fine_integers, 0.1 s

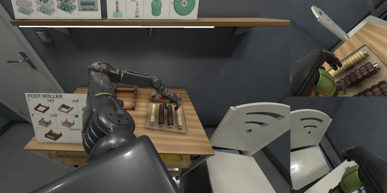R 454 -187 381, 0 0 -100, 100 0 0, 96, tips 15 -12 123, 21 106 124, 4 106 125, -13 107 122, -28 104 102. L 419 377 100, 7 -5 -100, -80 59 -9, 46, tips 15 -16 124, 24 -77 125, 6 -77 125, -10 -40 66, -21 -39 60. Base. Head 62 42. Camera 60 75 601, 35 65 -67, 88 -47 0
45444,-18719,38118,-22210,-22198,34,9600,1493,-1202,12307,2112,10563,12425,394,10632,12533,-1255,10667,12163,-2815,10435,10223,41924,37675,10026,-13950,27652,-1237,4605,1504,-1619,12440,2375,-7728,12513,584,-7720,12517,-971,-3989,6593,-2128,-3938,5959,0,0,0,10830,7346

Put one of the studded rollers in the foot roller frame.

45449,-18698,38119,-22211,-22195,22,9600,1492,-1200,12307,2112,10562,12425,393,10631,12533,-1256,10666,12164,-2816,10434,10224,42141,37496,7313,-14067,27608,-1225,4586,1519,-1612,12443,2372,-7648,12540,582,-7656,12538,-974,-3994,6583,-2109,-3947,5963,4,4,-2,10824,7344
